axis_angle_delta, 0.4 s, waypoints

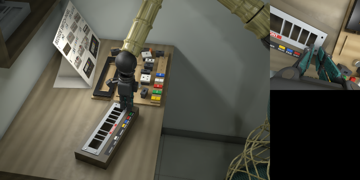R 689 -371 847, 0 0 -100, -59 -81 0, 16. Base. Camera 1052 649 1868, -28 -70 -65, -93 36 0

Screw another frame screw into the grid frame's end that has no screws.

position: -0.1 -0.1 -0.1; rotation: 0.00 0.00 1.00 11.6
base: 0.0 0.0 0.0
